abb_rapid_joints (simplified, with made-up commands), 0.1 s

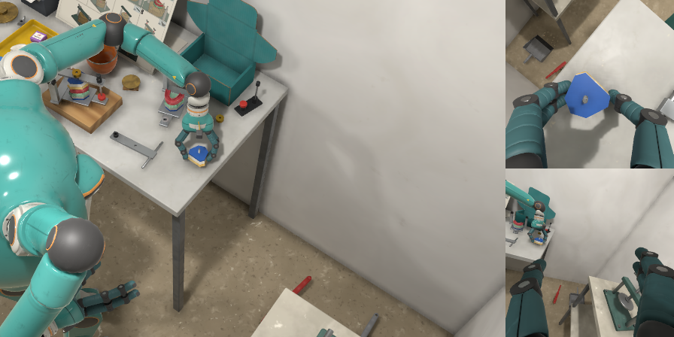R joints 168 65 74 144 -133 -115 -132, 155 -370 347, 90 42 -9, 40 -76 52, 126, tips 0 -75 146, 12 74 147, -12 74 147. L joints 75 52 -66 93 -85 71 -142, 475 102 29, -8 -35 -93, -97 25 -1, 53, tips 0 35 145, 12 -34 146, -12 -38 146. Torso joints 473. Base. Camera 143 -971 1629, 25 51 -83, 95 -31 10
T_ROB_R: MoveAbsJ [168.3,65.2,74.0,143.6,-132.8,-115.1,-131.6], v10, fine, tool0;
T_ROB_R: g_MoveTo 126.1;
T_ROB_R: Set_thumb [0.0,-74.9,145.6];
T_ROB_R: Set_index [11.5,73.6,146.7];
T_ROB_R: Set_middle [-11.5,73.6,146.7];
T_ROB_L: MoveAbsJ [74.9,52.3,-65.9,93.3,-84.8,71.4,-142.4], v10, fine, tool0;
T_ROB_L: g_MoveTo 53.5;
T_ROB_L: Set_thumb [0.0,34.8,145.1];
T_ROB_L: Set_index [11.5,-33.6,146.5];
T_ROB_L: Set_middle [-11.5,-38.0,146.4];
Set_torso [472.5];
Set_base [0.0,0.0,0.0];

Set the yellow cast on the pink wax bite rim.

T_ROB_R: MoveAbsJ [168.3,65.2,74.1,143.6,-132.7,-115.0,-131.6], v10, fine, tool0;
T_ROB_L: MoveAbsJ [75.9,52.8,-65.2,93.8,-83.8,72.5,-141.9], v100, fine, tool0;
T_ROB_L: g_MoveTo 38.8;
T_ROB_L: Set_thumb [0.0,18.8,142.1];
T_ROB_L: Set_index [11.5,-21.1,144.5];
T_ROB_L: Set_middle [-11.5,-24.6,145.3];
